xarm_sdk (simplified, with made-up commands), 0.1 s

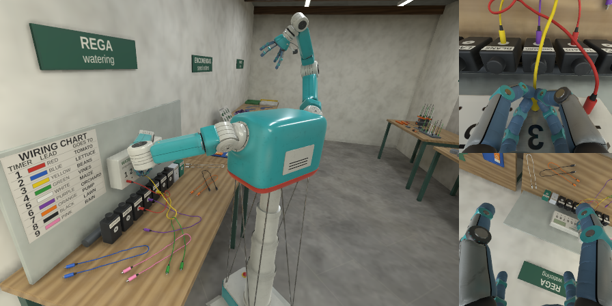R 286 -184 817, 57 28 -77, -26 95 15, 126, tips 0 -73 123, 72 0 123, 0 72 123, -72 0 123. L 478 482 209, 15 12 -98, -99 9 -14, 6, tips 0 5 121, 10 0 121, 0 -14 124, -12 0 123. Base. Camera -656 778 777, 74 -57 -36, -59 -80 5
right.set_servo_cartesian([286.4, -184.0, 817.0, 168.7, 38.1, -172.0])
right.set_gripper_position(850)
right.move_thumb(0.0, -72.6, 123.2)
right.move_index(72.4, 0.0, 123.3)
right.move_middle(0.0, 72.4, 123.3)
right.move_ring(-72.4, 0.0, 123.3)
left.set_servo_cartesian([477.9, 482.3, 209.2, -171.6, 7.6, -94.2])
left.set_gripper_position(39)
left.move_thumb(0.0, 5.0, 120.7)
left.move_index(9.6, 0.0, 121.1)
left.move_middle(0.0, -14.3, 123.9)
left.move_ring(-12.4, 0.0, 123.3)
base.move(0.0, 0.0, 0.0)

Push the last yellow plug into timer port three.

right.set_servo_cartesian([286.9, -183.2, 817.0, 168.7, 38.1, -171.9])
left.set_servo_cartesian([484.9, 488.6, 209.1, -170.7, 8.4, -94.1])
left.set_gripper_position(0)
left.move_thumb(0.0, -12.1, 107.7)
left.move_index(-16.4, 0.0, 100.6)
left.move_middle(0.0, 19.2, 98.4)
left.move_ring(19.6, 0.0, 98.4)
base.move(0.3, 0.0, 0.0)
